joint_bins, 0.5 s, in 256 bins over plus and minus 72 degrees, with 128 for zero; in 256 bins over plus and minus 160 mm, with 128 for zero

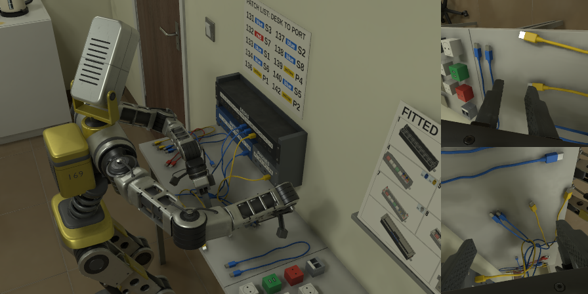R joints 102 80 -105 87 124 -83 -85, 413 -389 186, 2 53 -85, -100 3 0, 100. L joints 65 -3 -83 98 58 -67 81, 316 -215 120, 6 -56 -82, 29 80 -53, 28. Torso joints 376. Base. Camera -209 -1341 1245, 37 73 -57, 89 -45 0

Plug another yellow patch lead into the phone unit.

128 128 128 128 128 128 128 232 114 126 137 126 125 123 169 65 128 128 128 128
